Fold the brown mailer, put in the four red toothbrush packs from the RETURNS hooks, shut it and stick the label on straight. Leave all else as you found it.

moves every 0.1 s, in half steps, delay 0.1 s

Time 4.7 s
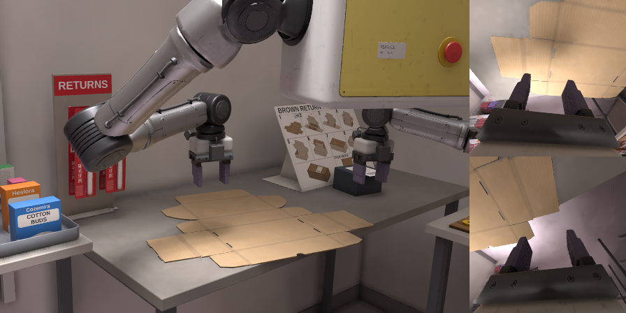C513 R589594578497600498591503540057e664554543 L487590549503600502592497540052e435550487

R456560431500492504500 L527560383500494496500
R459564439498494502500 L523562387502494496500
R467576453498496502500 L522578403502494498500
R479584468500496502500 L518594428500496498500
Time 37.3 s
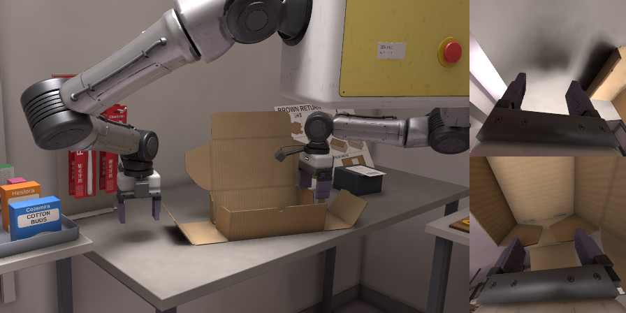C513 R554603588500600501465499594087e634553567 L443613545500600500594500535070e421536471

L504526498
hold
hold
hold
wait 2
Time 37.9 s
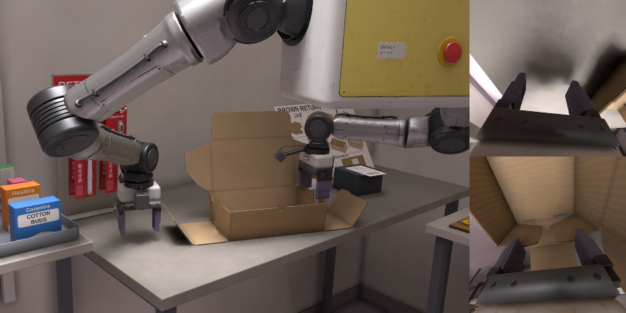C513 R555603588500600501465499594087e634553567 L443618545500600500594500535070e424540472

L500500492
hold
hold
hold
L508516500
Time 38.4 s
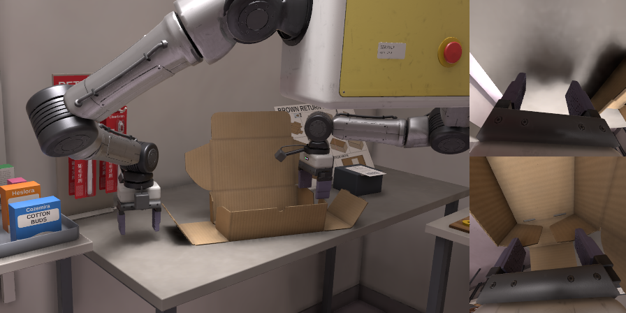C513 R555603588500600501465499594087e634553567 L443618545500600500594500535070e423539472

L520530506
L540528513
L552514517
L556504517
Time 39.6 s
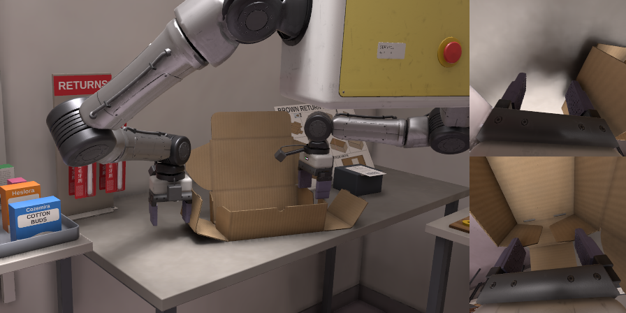C513 R554603588499600501465499594087e634553567 L462613552499600500594501535070e429545480

R504522492498500498477 L548464515506500484500
R504524492 L554476517509500474500
R504526492496500500470 L558486519513500468480
R504526494 L565498520515500462500
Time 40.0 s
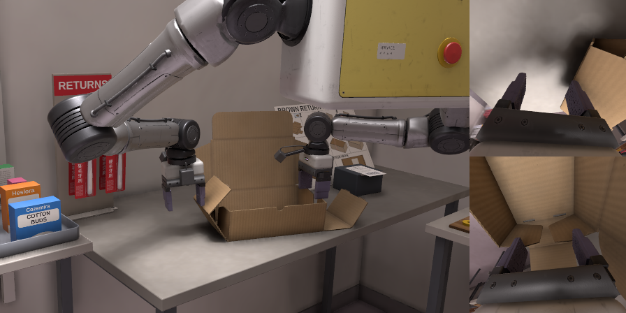C513 R554604588500600502465498594075e634553567 L471604556510599504593489535070e429545482

L567504520515500458500
R504520496 L563500521513500464500
R502518498498500498500 L561496521509500472500
L554496519
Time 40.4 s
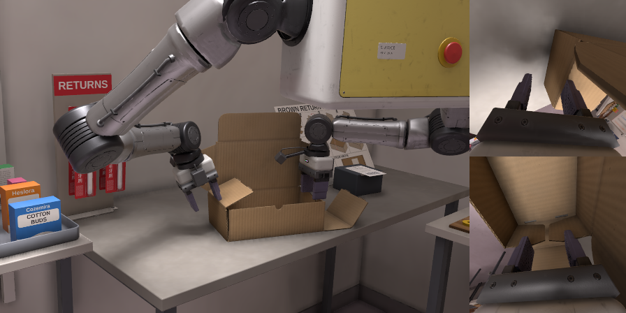C513 R554605588499600501465499594055e634553566 L485604560537592514586460532050e433549481

L544502515500500500500
L532510511494500516500
L520518508489500530496
L508526504485500540500
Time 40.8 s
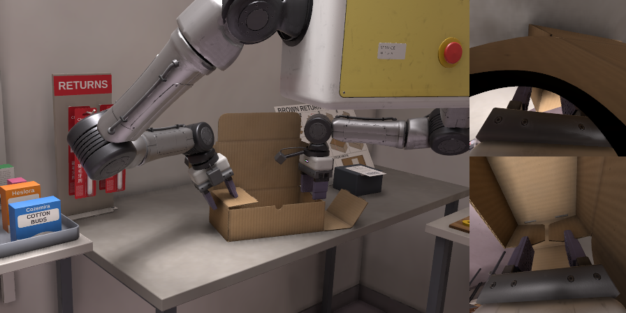C513 R554605588500600501465499594055e634553566 L495604564539591514585458532050e438553486

L500534500483500544484
L492542494485500542500
R504520498 L488544492487500536472
L484538492491500524500
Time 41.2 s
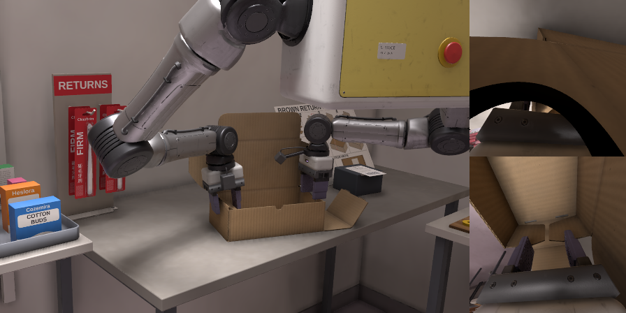C513 R554605587500600500465500594056e633553566 L496611565510599504593489535042e444555496

L488530492496500510490
L490524492500500502490
L488524492500500500490
L486518492498500500490
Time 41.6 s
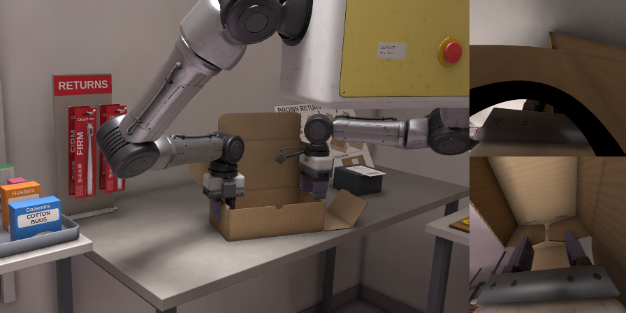C513 R554605588499600500465500594055e634553566 L493615564500600500594500535023e446555498

L488510492498500502485
hold
hold
hold
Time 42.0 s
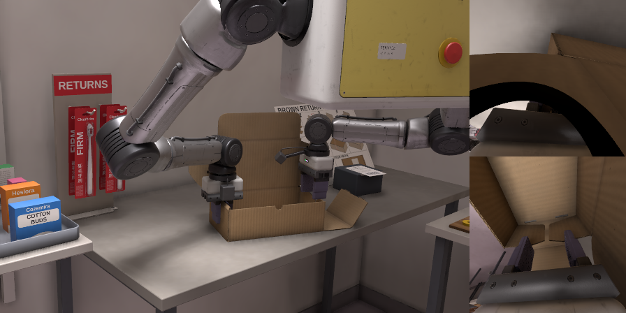C513 R554605588499600500465500594055e634553566 L492617564500600500594500535015e446556497

L496506496
L496516496
L496526496500500500496e502500500
L498532496
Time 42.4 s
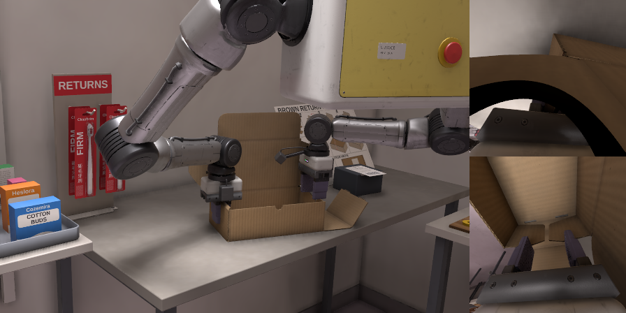C513 R554605588500600500465500594055e634553566 L492617563500600500594500535011e446556497

L498536494
L500536494
L500538494
hold
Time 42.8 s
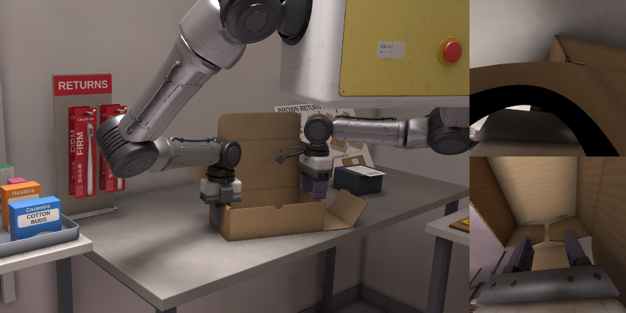C513 R554605588500600500465500594055e634553566 L492618564500600500594500535010e446555498

hold
hold
hold
hold
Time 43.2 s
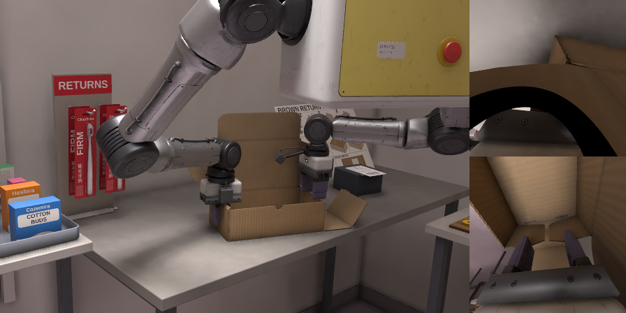C513 R554605588500600500465500594055e634553566 L492619564500600500594500535009e446555498

hold
hold
L500516494500500498505
L500498494500500498497
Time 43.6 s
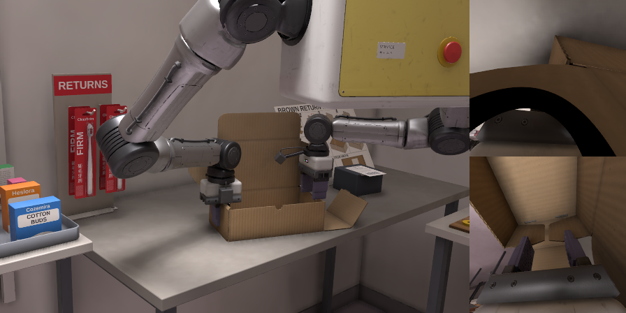C513 R554605588500600500465500594055e634553566 L492619564500600500594500535009e447555498

L502494494
L500498496
L498510498500500500496
L500518498500500500497
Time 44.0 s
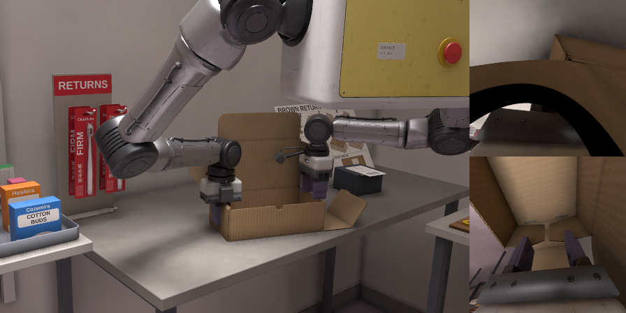C513 R554605588499600500465499594055e634553566 L492618563500600500594500535009e446555497

L500524498
L500530498
L500534498
L500538498
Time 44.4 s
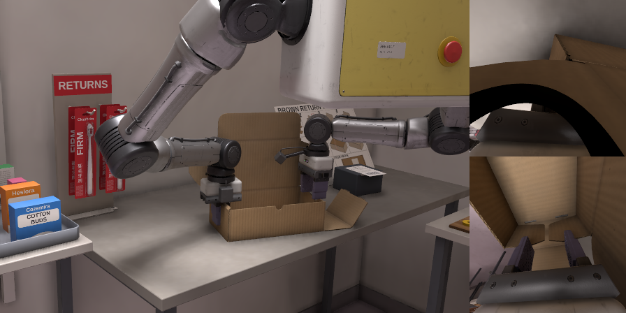C513 R554605588500600500465499594055e634553566 L492618563500600500594500535008e446555497

L500540498
L500542496500500500508
L500542496
hold
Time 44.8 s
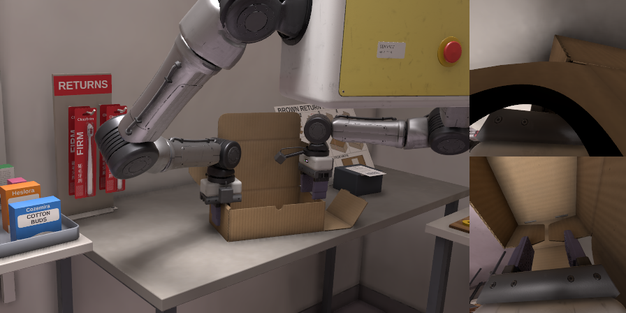C513 R554605588500600500465499594055e634553566 L492618563500600500594500535009e446556497

hold
hold
hold
hold
R514492500500512500515 L500526498500500500492
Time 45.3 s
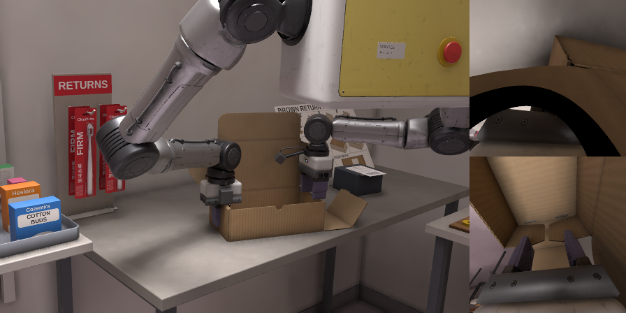C513 R554605588500600500465499594055e634553566 L492619563500600500594500535009e447556497

R524468503500528500500 L500520496
R538466511498558500500
R548478519498584500500 L500518498
R554492519500598500500
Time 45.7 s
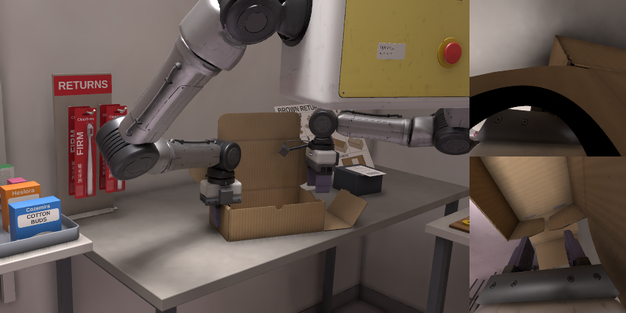C513 R559600589500600500487500599054e637553565 L492619563500600500594500535009e447556497

R554498519500600500500
R552500519500600500500 L500518498500500500504
R557500521500600498500
R569504524500596498500
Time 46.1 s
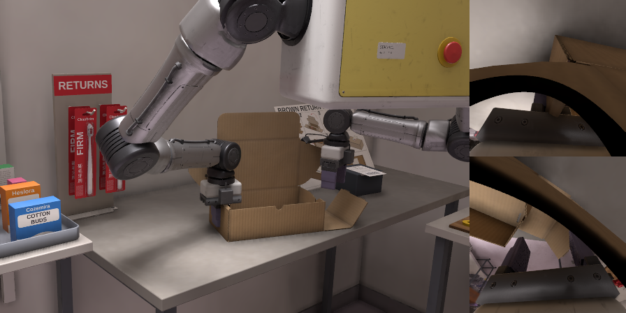C513 R570599593500600500557500582070e644556558 L492619563500600500594500535008e447556497

R583508530500584500500
R599514536502552500500
R609522539500520500500
R597546534
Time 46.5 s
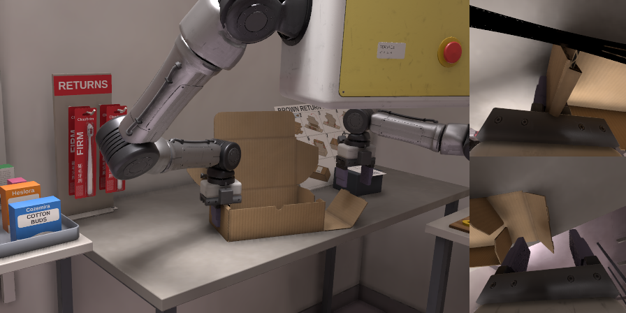C513 R587600599500600500593500536070e654556552 L492619563500600500594500535009e447556497

R573568526
R538574511
R512566504
R498542498
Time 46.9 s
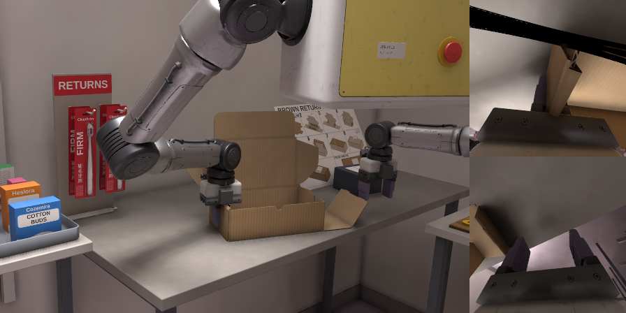C513 R603612605500600499594501535070e660554548 L492619563500600500594500535009e447556497

hold
hold
hold
hold
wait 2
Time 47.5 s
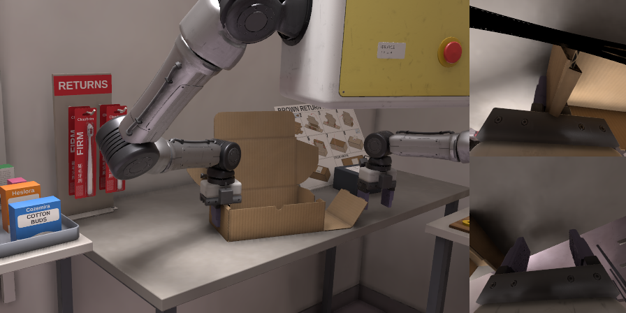C513 R602618605500600500594500535070e658555547 L492619563500600500594500535009e447556497

R504500500
hold
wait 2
R494516496
R482530490
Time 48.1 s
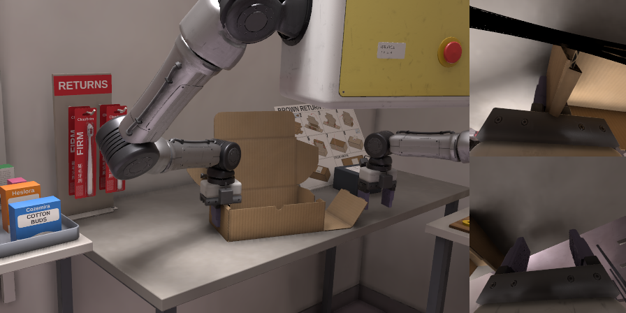C513 R603618605500600500594500535070e659555547 L492619563500600500594500535009e447556497

R462526483
R449514479
R445504479
R450498481
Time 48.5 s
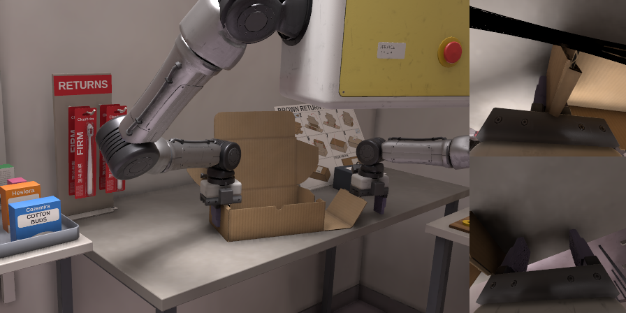C513 R595622602500600500594501535070e653559547 L492619563500600500594500535009e447556497

R462490485
R474482491
R484468492
R486456494
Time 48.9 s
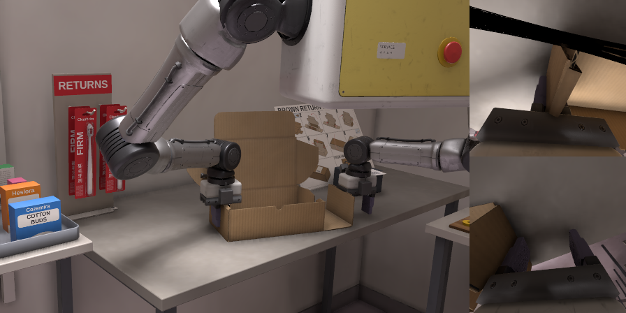C513 R586620599500600500594500535070e649561547 L492619563500600500594500535009e447556497

R480448492
R470446489e494494516
R462454485498500508500
R456464483494500516500
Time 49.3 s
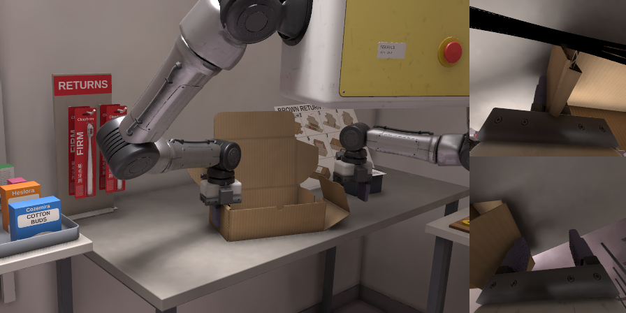C513 R582610597500600500594500535070e648560549 L492619563500600500594500535009e447556497

R448476481491500524500
R443486479489500532480
R437496475487500538500
R437504475485500540500
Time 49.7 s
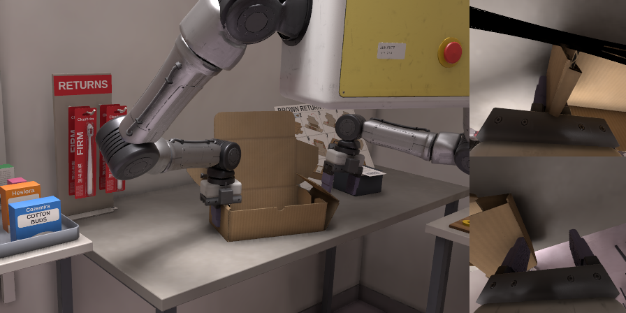C513 R573604594487599495593514535070e646562549 L492619563500600500594500535009e447556497

R437502475485500536500
R441496477489500528500
R449496479
R458502483500500500500
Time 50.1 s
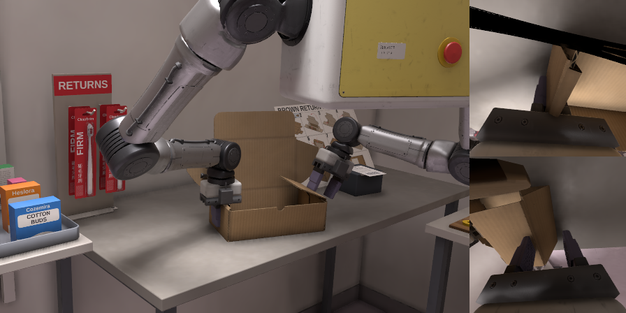C513 R558604588459590484584544531049e641567544 L492619563500600500594500535009e447556497

R470512487506500484500
R480518492511500470496
R492526496515500460500
R502532500517500456484
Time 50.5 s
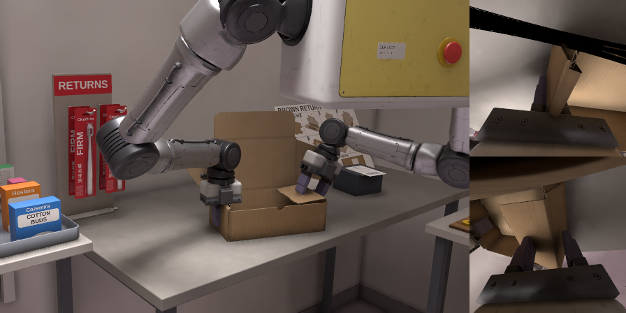C513 R550605585467594487588535533050e634568546 L492619563500600500594500535009e447556497

R510540502517500458500
R512544502513500466485
R514538502508500480500
R512532502502500492490
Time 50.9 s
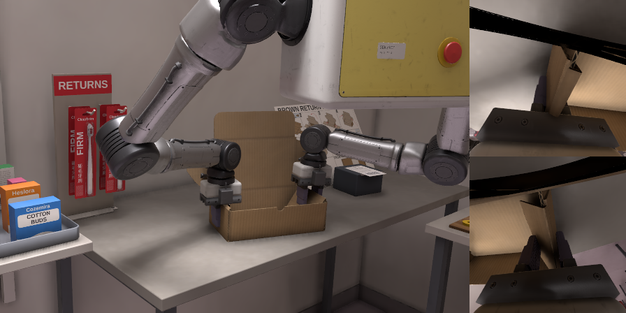C513 R551612586494600498593506535030e626568550 L492619563500600500594500535009e447556497

R514528502500500498490
R514524502500500500491
hold
R506514498498500500497
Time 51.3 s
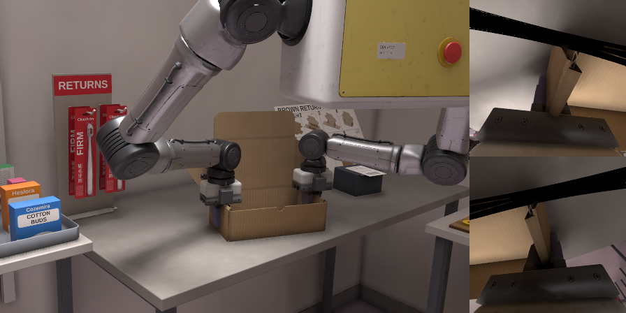C513 R553616587500600500594500535010e626568549 L492619563500600500594500535009e447556497

hold
R506512498
R506522498
R506530498
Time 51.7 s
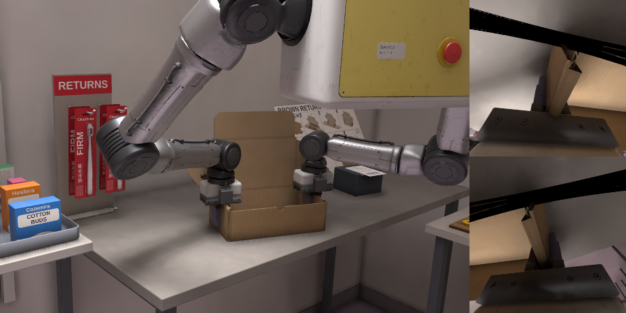C513 R553616587500600500594500535009e627568549 L492619563500600500594500535009e447556497

R506538498
R506542498
R508540496500500500503 L500518496
R508538494500500500497
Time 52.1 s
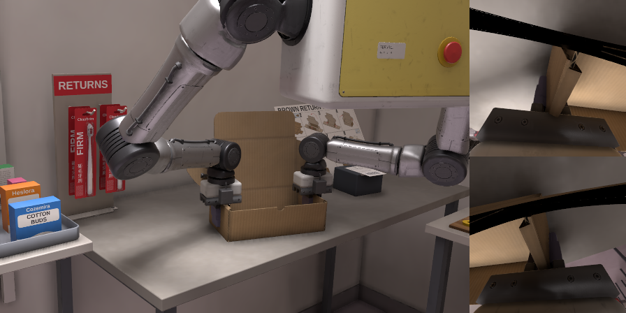C513 R553618587500600500594500535009e626568549 L492619563500600500594500535009e447556497

R508540494
R508542494
R508540494498500500508
hold
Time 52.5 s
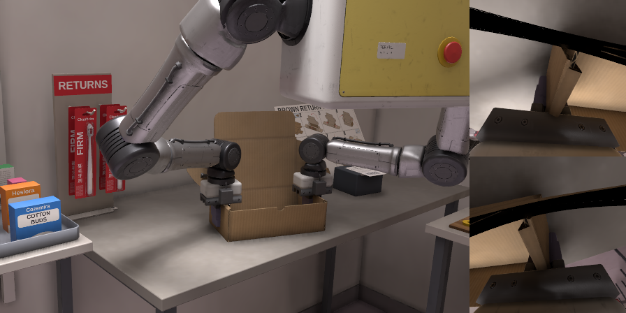C513 R553618587500600501594500535009e626568549 L492619563500600500594500535009e447556497

hold
R508540494
hold
hold
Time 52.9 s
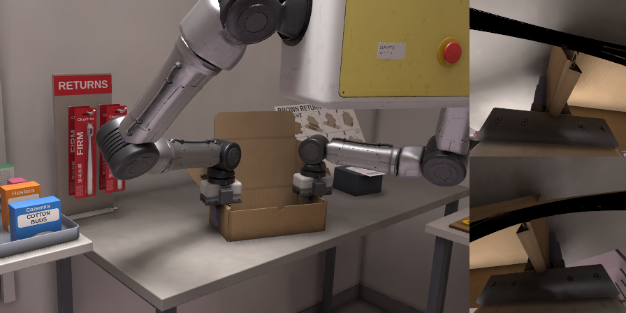C513 R553619587500600500594500535009e626568549 L492619563500600500594500535009e447556497

R508520496500500500519 L500510496500500500519
R508506494500500500523 L500504494500500500523
R506500496 L500498494
R506488496 L500486494
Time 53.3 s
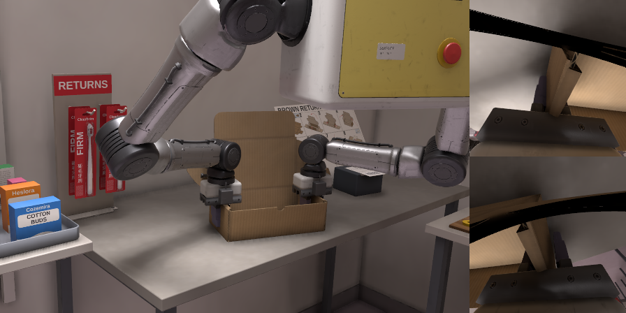C513 R553619587500600500594500535027e626568549 L492619563500600500594500535009e446556497

R504446496 L496448494
R502400498500496502512 L488406494500508500540e462462503
R504376506502478504500 L480396488500542500540
R512374506502456508500 L475414477500578500533
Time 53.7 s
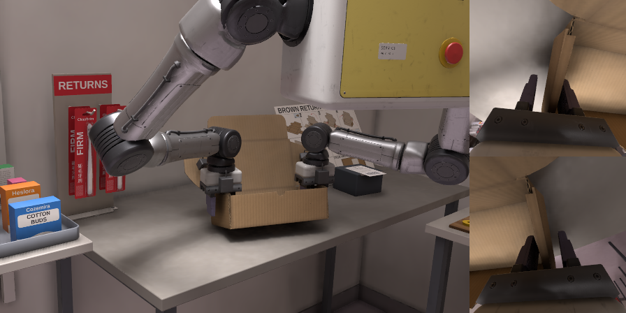C513 R554607586500600500593500536041e628567551 L491608562500600500594500533041e442552497

R522380501502428512500e549444557 L477446465500600500500
R526390505502408514500e566420572 L477472461500608500500
R529402527504398516500e562416571 L465488459498612506500
R500502502500502500500 L498502502500496500500
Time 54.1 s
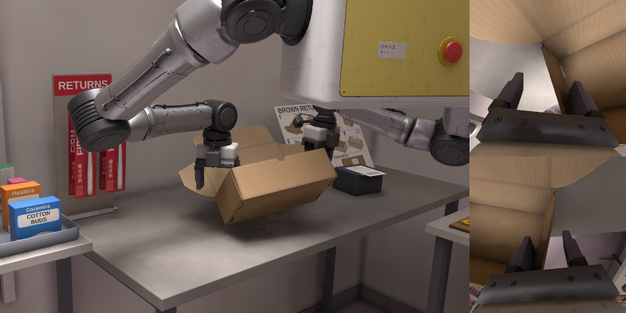C513 R555583585492600501567505574051e635556562 L491592557505600503595496469079e432542497

R504494504500498502500 L500506504498470500500
R510492504498494504505
hold
hold
